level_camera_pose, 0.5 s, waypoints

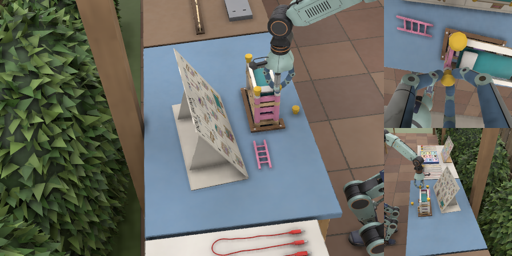R 192 983 1131, 0 100 0, 24 0 97, 19, tips 0 -18 145, 17 6 145, -12 12 145. Base. Camera 1164, -7 71 70, 100 10 0
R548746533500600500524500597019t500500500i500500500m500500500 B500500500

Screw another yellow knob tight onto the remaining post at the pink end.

R548746533500600500516500599020t500498500i502501500m498500500
